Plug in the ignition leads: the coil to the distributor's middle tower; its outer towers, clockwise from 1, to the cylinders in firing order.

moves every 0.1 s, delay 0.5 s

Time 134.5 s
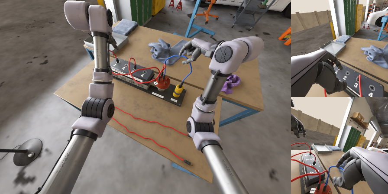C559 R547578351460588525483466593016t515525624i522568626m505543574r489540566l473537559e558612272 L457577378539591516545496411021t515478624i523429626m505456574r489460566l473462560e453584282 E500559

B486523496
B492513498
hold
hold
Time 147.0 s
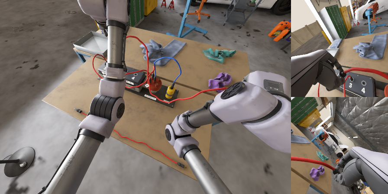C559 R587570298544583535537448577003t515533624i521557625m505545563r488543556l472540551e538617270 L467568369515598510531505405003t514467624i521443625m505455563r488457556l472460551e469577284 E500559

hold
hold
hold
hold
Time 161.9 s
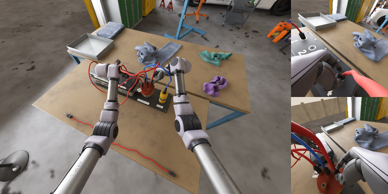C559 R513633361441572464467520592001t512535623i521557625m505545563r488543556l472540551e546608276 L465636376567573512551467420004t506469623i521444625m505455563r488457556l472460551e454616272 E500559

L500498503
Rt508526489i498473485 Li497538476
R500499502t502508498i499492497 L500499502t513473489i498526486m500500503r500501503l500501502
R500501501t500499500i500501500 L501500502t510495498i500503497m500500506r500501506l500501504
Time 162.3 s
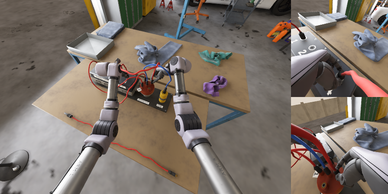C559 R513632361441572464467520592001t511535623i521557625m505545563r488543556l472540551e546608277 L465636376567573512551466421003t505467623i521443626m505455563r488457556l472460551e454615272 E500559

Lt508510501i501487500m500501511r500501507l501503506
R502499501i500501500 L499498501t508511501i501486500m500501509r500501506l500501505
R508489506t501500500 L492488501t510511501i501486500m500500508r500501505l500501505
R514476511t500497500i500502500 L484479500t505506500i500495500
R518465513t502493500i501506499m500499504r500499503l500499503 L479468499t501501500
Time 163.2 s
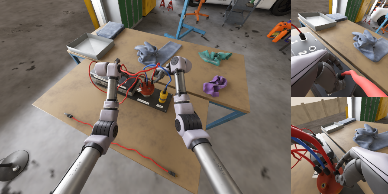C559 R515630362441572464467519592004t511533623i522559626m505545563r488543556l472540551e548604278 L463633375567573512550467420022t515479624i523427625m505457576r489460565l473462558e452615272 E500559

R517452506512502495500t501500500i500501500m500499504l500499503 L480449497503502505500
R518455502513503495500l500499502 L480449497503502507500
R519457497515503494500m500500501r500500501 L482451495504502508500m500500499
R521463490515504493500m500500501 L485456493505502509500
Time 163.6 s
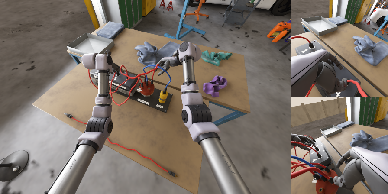C559 R522612367442574467468517593016t514525624i522567625m505545569r489540562l473539555e553593283 L454616374567573512550468420021t515479624i523429625m505456577r489460566l473462559e446609276 E500559

R523468483515505492500 L485463491506502510500
R527474474514505491500 L483469488507502511500
R528482469512505491500 L483477486506502511500
R529492471508504492500 L484486485505501508500
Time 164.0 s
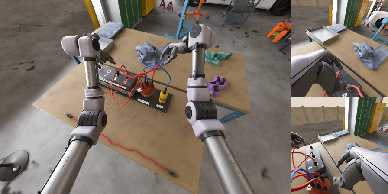C559 R530592369446583483472502596016t515525624i522568625m505544573r489540565l473537559e555591283 L446595373560578514550476417021t515479624i523429625m505456575r489460566l473462559e443599281 E500559

R526498478505503494500 L486491486503501505500
R515501488 L492497492501501503500
R505501496
L500500501500500500500
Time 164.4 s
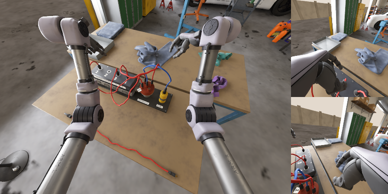C559 R541579362456590505478484596016t515525624i522568625m505544574r489540566l473537559e557600280 L438581369549585520551491414021t515479624i523429625m505456574r489460566l473462559e441595282 E500559

R500500501
B499501500
B497505497
B493511493
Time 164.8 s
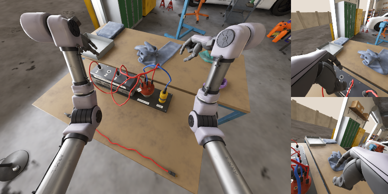C559 R549578354463592513481478596016t515525624i522568625m505544574r489540566l473537559e562604278 L433577365543588522550498413021t515479624i523429625m505456574r489460566l473462559e439597281 E500559

B488520488
B483528483
B479535479
B475541475
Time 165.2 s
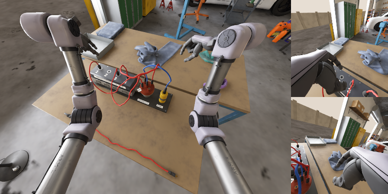C559 R550578355463592513480479596016t515525624i522568625m505544574r489540566l473537559e561604278 L434577365543587523550498413021t515479624i523429625m505456574r489460566l473462559e439597281 E500559

B472547471
L499500499 B469552468
B467557466
B465561464
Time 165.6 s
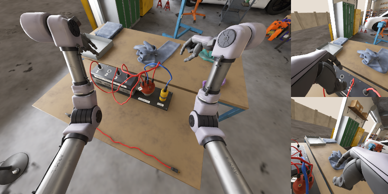C559 R550578355463592513480479596016t515525624i522568625m505544574r489540566l473537559e560604277 L434577365543587522550498413021t515479624i523429625m505456574r489460566l473462559e438597281 E500559

B465561463
B464562462
B463563462
B464561464
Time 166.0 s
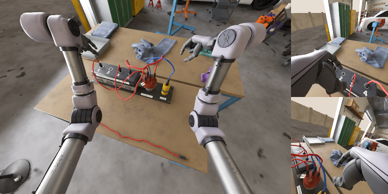C559 R550578355463592513480479596016t515525624i522568625m505544574r489540566l473537559e560604276 L434577365543587522550498413021t515479624i523429625m505456574r489460566l473462559e437597280 E500559

B465560464
B468556466
B469553468
B472548471
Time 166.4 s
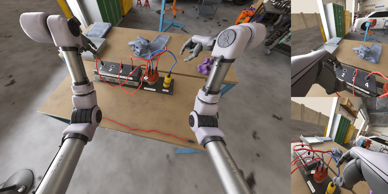C559 R550578355463592513480479596016t515525624i522568625m505544574r489540566l473537559e560604276 L434577365543587522550498413021t515479624i523429625m505456574r489460566l473462559e437597280 E500559

B476540475
B480533480
B484526484
B488519488
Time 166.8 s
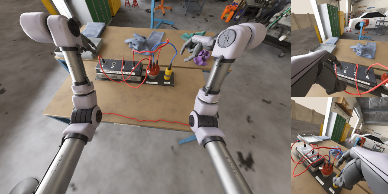C559 R550578355463592513480479596016t515525624i522568625m505544574r489540566l473537559e560604276 L434577365543587522550498413021t515479624i523429625m505456574r489460566l473462559e438597280 E500559

B493511493
hold
hold
hold
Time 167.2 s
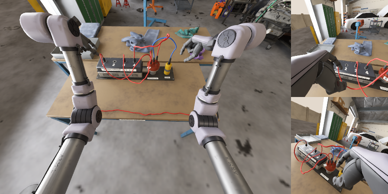C559 R550578355463592513481479596016t515525624i522568625m505544574r489540566l473537559e561604277 L434577365543587522550498413021t515479624i523429625m505456574r489460566l473462559e439597281 E500559

hold
hold
R507511494501502495500 L497510492501501505500
R514522488502505491500 L494521484502502511500
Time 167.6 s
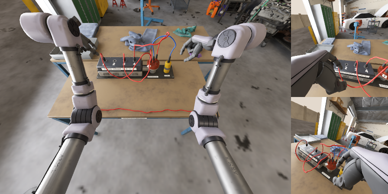C559 R549578355463592513480479596016t515525624i522568625m505544574r489540566l473537559e562604279 L434577365543587522550498413021t515479624i523429625m505456574r489460566l473462559e439597282 E500559

R518533482503507487500 L491532477502503516500
R518536481503508485500 L489534477502503517500
R519538482503508484500 L488536478502502518500
R520539482503509484500 L487538478502502519500
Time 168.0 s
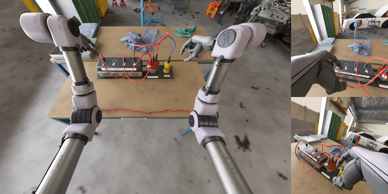C559 R550578355463592513481479596016t515525624i522568625m505544574r489540566l473537559e562605278 L433577364543588523550498413021t515479624i523429625m505456574r489460566l473462559e440598281 E500559

R521540481502509484500 L487540476501502519500
R520540481501509484500 L487540477500501519500
R521542482501509484500 L487541478498501519500
R522542483500510484500 L487541478497501519500
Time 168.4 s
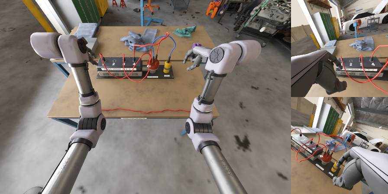C559 R558592348483596520486478596016t515525624i522568626m505544574r489540566l473537559e558619270 L429590356523594525545512412021t515479624i523429625m505456574r489460566l473462559e442614273 E500559

R522541483499510484500 L488541478496501519500
R522540483499509485500 L489541480496501519500
R523540484498509485500 L489539481495500518500
R524540484497509485500 L490540481493500518500
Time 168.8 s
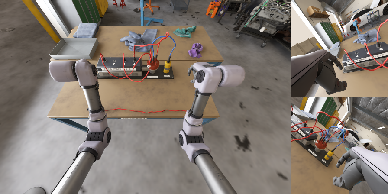C559 R568608340508597524494477597016t515525624i522568625m505544574r489540566l473537559e552632258 L422607346497597526538525411021t515479624i523429625m505456574r489460566l473462559e446630261 E500559

R522539485497509485500 L491538482492501518500
R522537485497508485500 L491537484492501517500
R521535485497508485500 L492535485492501516500
R521533485496508486500 L493534486491502516500
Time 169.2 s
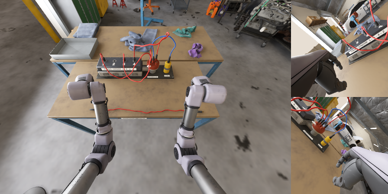C559 R578625333531593521502478597016t515525624i522568625m505544574r489540566l473537559e549642244 L416624337471593521529529409021t515479624i523429625m505456574r489460566l473462559e450641246 E500559

R520532486496507486500 L494533487491502516500
R519529487497506487500 L495531489492502515500
R516525488498505491500 L495528491494502510500
R513520490498503494500 L495524493496501506500
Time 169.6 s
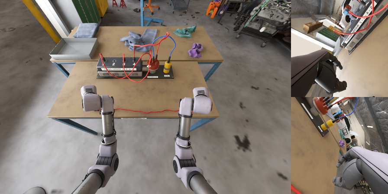C559 R588641326552584511510481598016t515525624i522568625m505544574r489540566l473537559e548648231 L411639329449585511522526406021t515479624i523429625m505456574r489460566l473462559e453647234 E500559

R508511494 L496514497
hold
R500500501
L500499500
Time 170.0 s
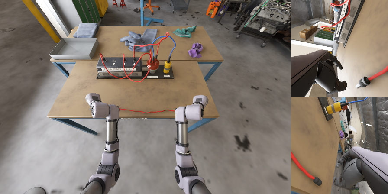C559 R597653320568573501516483597016t515525624i522568625m505544574r489540566l473537559e551652222 L408652324432573504514518403021t515479624i523429625m505456574r489460566l473462559e454650225 E500559

R500501500500501500500
hold
R500500500
hold
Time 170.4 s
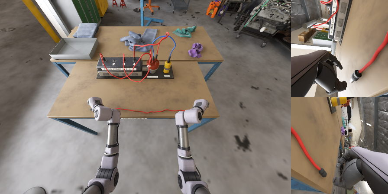C559 R600657317571571499517484597016t515525624i522568625m505544574r489540566l473537559e553652220 L407657322429571502513516402021t515479624i523429625m505456574r489460566l473462559e453651223 E500559

R500501500 L500502500
R500510500 L502510499
R501520500500499500500 L503520498
R501525499 L503525498
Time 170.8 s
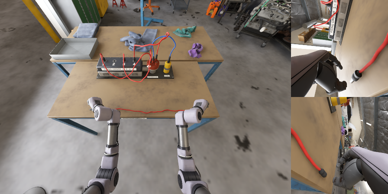C559 R600657318571571499518484597016t515525624i522568626m505544574r489540566l473537559e553652220 L407657322429571502513516402021t515479624i523429625m505456574r489460566l473462559e453651223 E500559

R501525499 L502525498500499500500
R500519500 L500520500
R500513500 L500514501500500500500
R500506500 L500507500
hold
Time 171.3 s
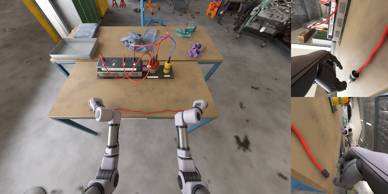C559 R600662318571571499517484597016t515525624i522568626m505544574r489540566l473537559e554653218 L407662322429571502513516402021t515479624i523429625m505456574r489460566l473462559e453652220 E500559

R500501500
Rt501500500 Lt502500501
Rt501501500i500499500
R500500500t501505500i500495500 L500500500t502496500i500504500
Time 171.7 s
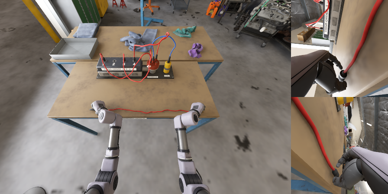C559 R600670317571571499517484597016t514525624i522568625m505544574r489540566l473537559e554653216 L408669322429570502514516402021t514479624i523429625m505456574r489460566l473462559e453652219 E500559

R500499500 L499499500t502495500
Ri500495500 Lt501495500
Rt501504500i500495500 L500499500t501496500i500504500
Rt500503500i499495500 Lt500496500i500504500
Rt500504500i499495500 Lt500496500i500504500
Rt500504500i500495500 Lt500496500i500504500
